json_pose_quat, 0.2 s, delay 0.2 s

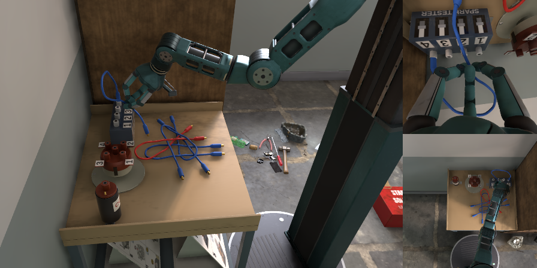R 610 -257 143, 70 -1 -71, 46 77 44, 7, tips 0 -10 153, 11 6 153, 12 -7 130. Base. Camera 659 632 705, -26 -74 -62, -96 29 5
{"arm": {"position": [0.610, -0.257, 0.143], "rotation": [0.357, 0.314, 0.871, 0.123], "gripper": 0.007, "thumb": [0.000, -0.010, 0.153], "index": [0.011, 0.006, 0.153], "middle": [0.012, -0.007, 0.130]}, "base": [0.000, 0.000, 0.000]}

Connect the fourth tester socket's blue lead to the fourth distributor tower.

{"arm": {"position": [0.612, -0.258, 0.136], "rotation": [0.357, 0.315, 0.871, 0.122], "gripper": 0.000, "thumb": [0.000, -0.006, 0.151], "index": [0.005, 0.003, 0.151], "middle": [0.011, -0.007, 0.130]}}
